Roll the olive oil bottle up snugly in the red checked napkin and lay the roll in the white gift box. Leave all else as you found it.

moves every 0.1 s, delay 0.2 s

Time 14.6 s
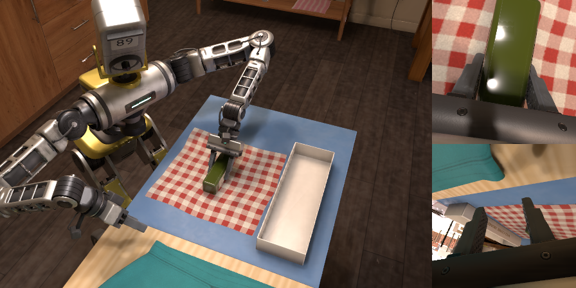C543 R451717406565575512439541568045e350703413 L501739468477582448409500541048e541670560

R527493525501493496500e523502489
R525493525500494497500e523500490
R522493525500494497500e522497491
R519494524499493498500e520495492
R516495522499494499500e520494493
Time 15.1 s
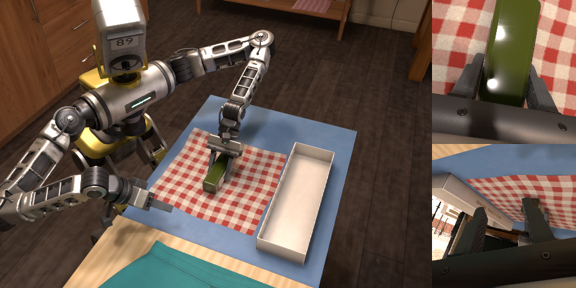C543 R467714419568569522435545561045e363705407 L501739468477582448409500541048e541670560

R514495520498495499500e516491493
R512496517498495499500e513492494
R510497515498496499500e513493496
R508498512499497500500e511494497
R505498510499497500500e509495498
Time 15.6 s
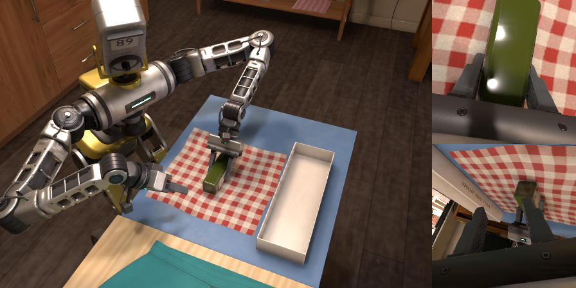C543 R476711431567569528429548552045e373701403 L501739468477582448409500541048e541670560

R503499507499498500500e507496499
R502499505e504497499
hold
hold
R500500500
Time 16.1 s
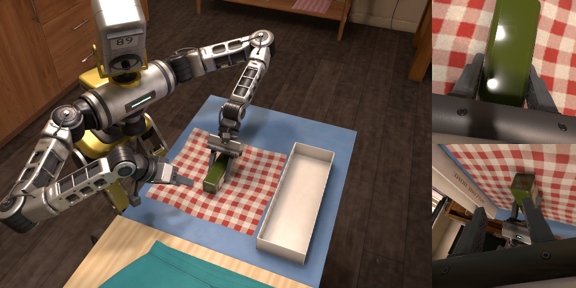C543 R479710436566569529427549548045e378698401 L501739468477582448409500541048e541670560

hold
L500499500500500500524
L499500500
hold
L500501500
hold
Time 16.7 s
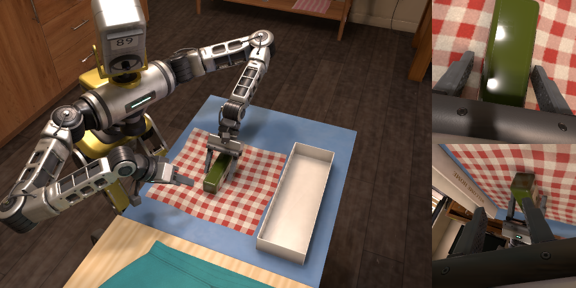C543 R479710436566569530427549548045e378698401 L501739468477582448409500541072e541670560

L500496501
L500488501
R504502500499500502500 L501476502
R512504499497500505500 L502466503500501500495
R523508498495500510500 L512468506503500498500
R534512497493500516500 L526478509509500496494e495488507
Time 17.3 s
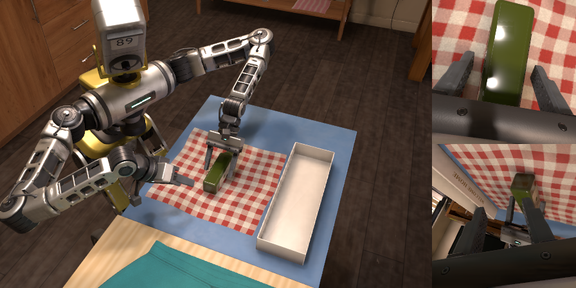C543 R479711436565570529427548548045e379698401 L501733468477582448409500541072e540669562

R541514497491500519500 L538489513514500495500e497491502
R543515497491501520500 L545498515516500493493e498492497
R544515496491501520500 L548503516517500492500
R544515496490501520500 L549504516517500492494
R540513497491500519500 L546504515516500493500
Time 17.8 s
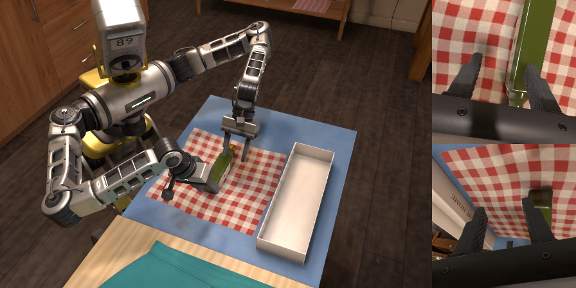C543 R498717434542589519415531543045e410693403 L517723474484592463409500541054e538664565

R535512497492500516500 L541505514515500493500
R532513496493501514500 L536506512513500494500
R528519496494501512500 L532513509511500495500
R523526497495500509500 L527522506508500496500e502502485
R515530496497500505500 L518527503505500497497
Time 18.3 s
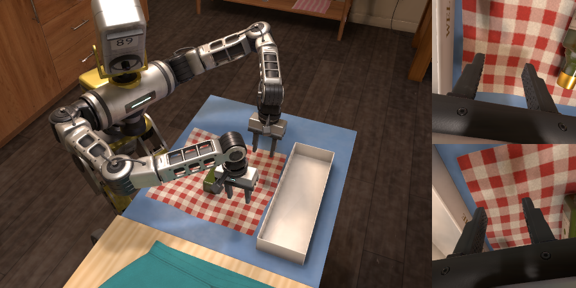C543 R518725432509599504409507541045e443684422 L541725482496600491409500541048e538662558

R509529497 L510527500
R505524497 L505523499
R503517498 L503516499
R502509500 L501508499
hold
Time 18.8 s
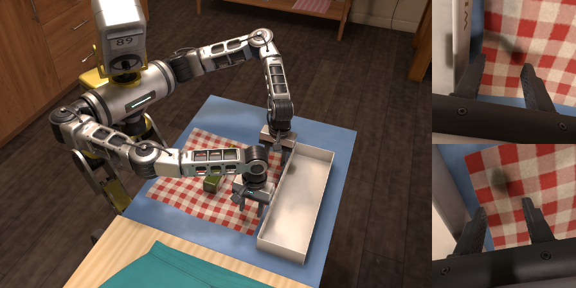C543 R526739431500600500409500541045e454688436 L550739483500600500409500541045e540666553

R500500500
hold
R500501500 L500501500
R500505500 L499505500
R499509500 L498508501
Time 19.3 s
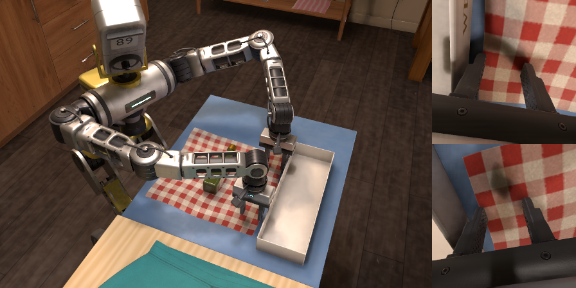C543 R526741431500600500409500541045e454689437 L550741483500600500409500541045e540667552

R499510500 L499508501
L500508501501500500500
R500509500
R499507500500500501493 L499506501501500500493
R498506501 L498506501
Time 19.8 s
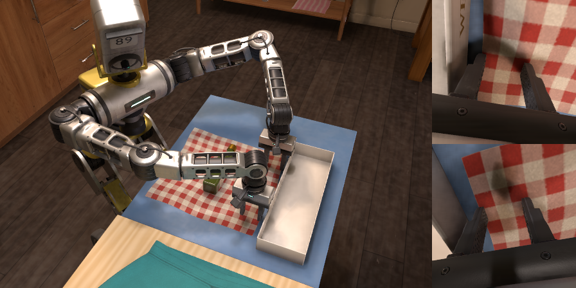C543 R526742431501600500409501541044e454689436 L550742483500600499409501541044e540667552

R497505501500500500490 L497505502501500501490
R497504501 L497505502500500501491
R496505501500500501493 L496504502500500500490
R496505501 L496504503501500500492
R496505501501500501490 L496505503501500501490
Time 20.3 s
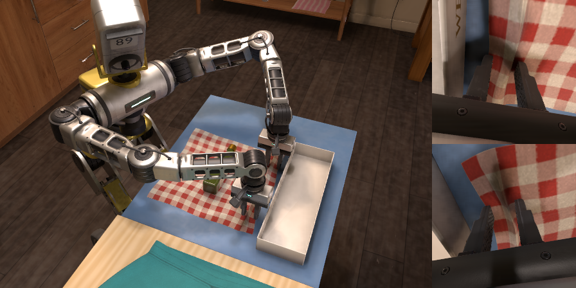C543 R525742431500600500409501541028e453689435 L549742483500600500409500541028e540667552

R495505502 L496505503500500501490
R495505502500500501494 L496505503500499501493
R495505502500500501494 L495504503501499501495
R495505502500500501495 L495505504501500501495
R496506501 L496505503
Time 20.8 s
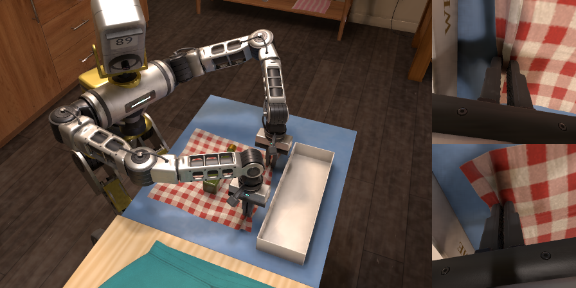C543 R523742432500600500409500540002e451690432 L547742484500600499409501541009e540667554

hold
R498506500
hold
hold
hold
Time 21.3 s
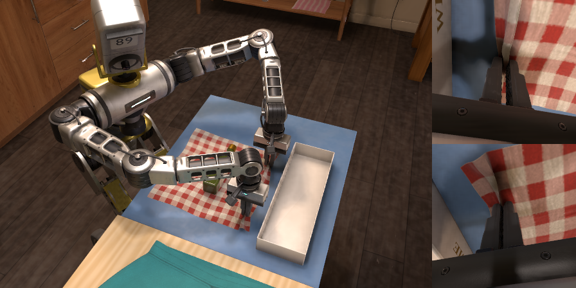C543 R522742433500600499409501540002e450690430 L545742485500600499409501541007e540667554

hold
R496496501 L496496503
R492486503501501501500 L492485504
R486470506 L487469505
R481460508 L482461508501500500500
R474461511 L475462512
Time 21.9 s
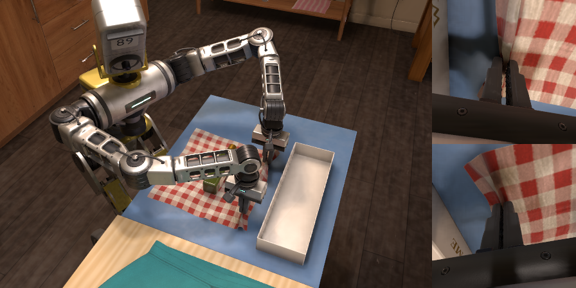C543 R520737434500600500409500541002e449689429 L543737486500600500409500541007e540666556

R469466513 L469466514
R463474516e476483479 L463474516e492487515
R459483518e473486479 L460484518e492489514
R457495519e474496481 L459496519e494493512
R459506519501500501500e477504483 L460506518
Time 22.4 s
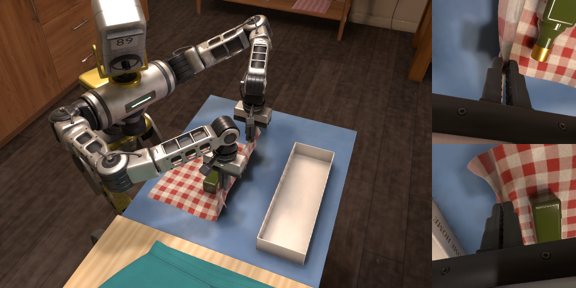C543 R504719441500600500409500541002e438680418 L527719493500600500409500541007e536658564

R465518516 L465517516
R471526513 L471524513
R476529511 L477527510
R480526509 L481525508
R485521507 L485521507
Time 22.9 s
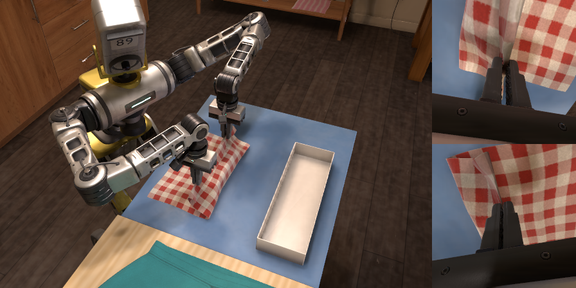C543 R484726450500600500409500541002e426682410 L508726502500600501409500541007e535657567

R489515505 L490516505
R494509502 L495508502
L498502501
hold
hold
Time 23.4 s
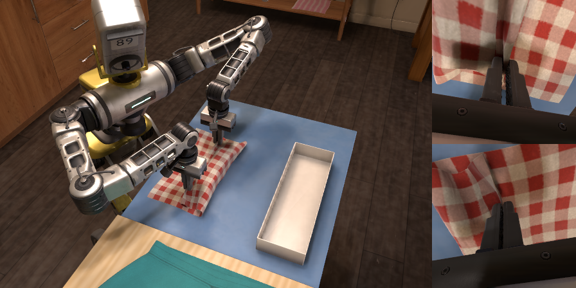C543 R478735453500600501409499541002e422687407 L502735505500600501409499541007e536659564

hold
R499500501500500500511 L499500500500500500506
R497500501500500500524 L498501501500500500519
R496500502 L496500502
R497499502 L496499502
R498490501 L498493501
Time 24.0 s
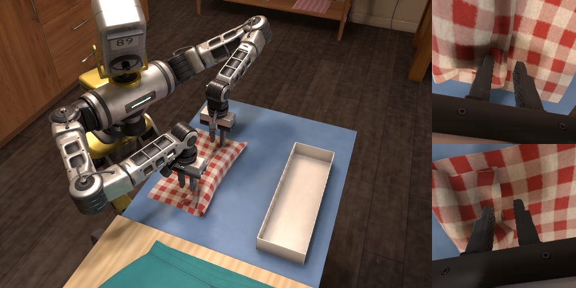C543 R478735453500600501409499541026e422687407 L501735505500600501409499541025e536659564

R498480498500500500512 L499485499500500500512
R494471488 L500476491e494486497
R489468476500500500513 L501471481500500500517
R484474463e469484490 L501480468
R480482456500500501513e460484489 L501492458500500500517
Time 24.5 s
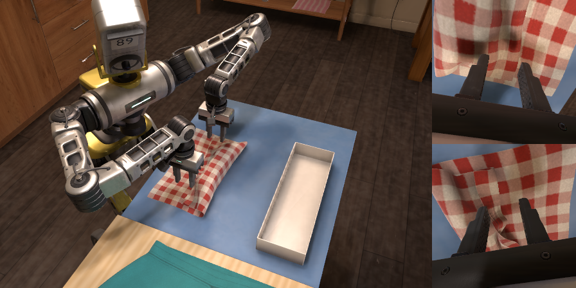C543 R476727451500600501409499541038e420684406 L500728504500600500409499541038e535656565

R478486453e460490491 L501498453
R479487453500500500512e462497493 L502500453500500500512
R480487455e465494496 L502505457
R481488458500500500504e469490499 L502512465499500500500
R485491468 L503520479
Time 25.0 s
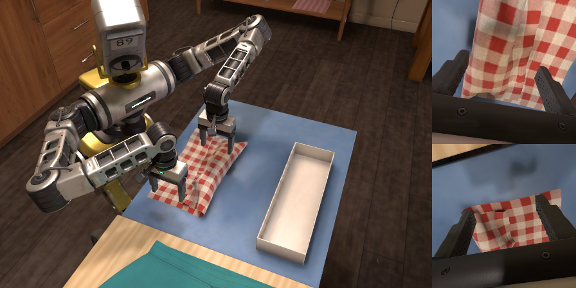C543 R465716428500600501409499541076e400678401 L501723482500600501409499541083e532650544

R491494480 L503525491499500500497
R497497491 L503522497
R499499498 L502515500
L501508500
hold
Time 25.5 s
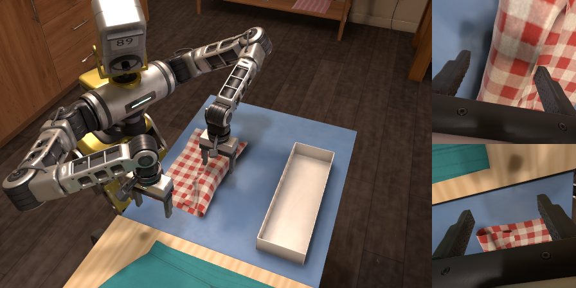C543 R458712413500600501409499541080e390675401 L502733471499600500409499541080e532655533

hold
hold
L500500501500500500460
L500500501500500500460
L500500500500500499460
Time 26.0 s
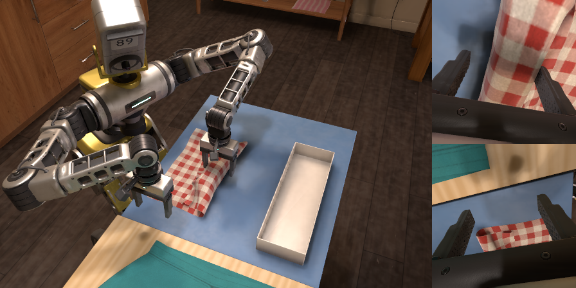C543 R458712414500600501409499541080e390675401 L502735471499600500409500541078e532656532

L500500500500500500490
L500500500499500496490
L499499500496500490490
L498498501492500481500e483475492
L497497501488500472500
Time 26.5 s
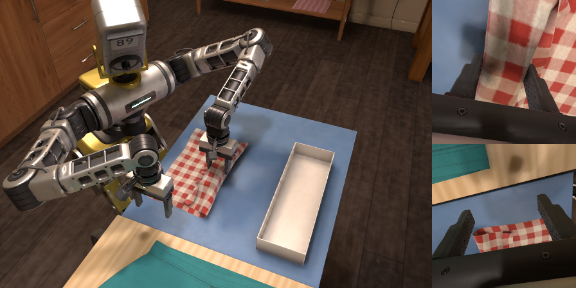C543 R458712414499600501409499541080e390675401 L502735471504600499409504541050e532655532

L497498502485500466500
L497499502484500465500
L497501502485499465500
L497502502486499467500
L497502501488500473500
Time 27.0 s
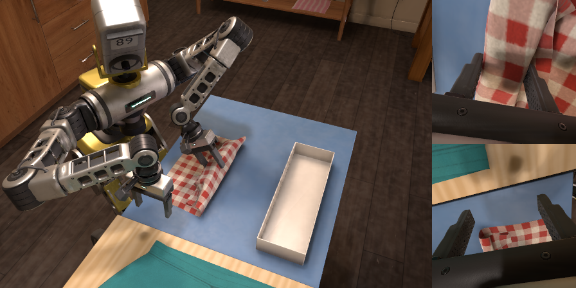C543 R458712414499600501409499541080e390675401 L500733473555579475428561532050e515640520

L498501501492501481500e472521465
L499501500495500489510e492519480
L500501500498500496506
L499503500
hold
